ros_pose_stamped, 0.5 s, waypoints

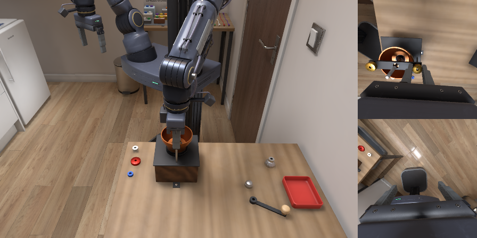R 367 -87 1129, 0 0 -100, 0 -100 0, 110. L 495 438 1001, 0 0 -100, 82 57 0, 24. Base. Camera 924 778 1500, -63 -49 -61, -61 79 0
right_pose: {position: {x: 0.3672, y: -0.0870, z: 1.1287}, orientation: {x: -1.000, y: 0.000, z: 0.000, w: 0.000}}
right_gripper: {position: 0.1100}
left_pose: {position: {x: 0.4951, y: 0.4376, z: 1.0011}, orientation: {x: 0.463, y: 0.886, z: 0.000, w: 0.002}}
left_gripper: {position: 0.0237}
base: {forward: 0.0000, left: 0.0000, turn_left: 0.000}

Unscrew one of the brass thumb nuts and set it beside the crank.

right_pose: {position: {x: 0.3673, y: -0.0872, z: 1.1286}, orientation: {x: -1.000, y: 0.000, z: 0.000, w: 0.001}}
left_pose: {position: {x: 0.4959, y: 0.4380, z: 1.0022}, orientation: {x: -0.106, y: 0.994, z: 0.000, w: 0.000}}
left_gripper: {position: 0.0147}
base: {forward: 0.0001, left: 0.0000, turn_left: -0.001}
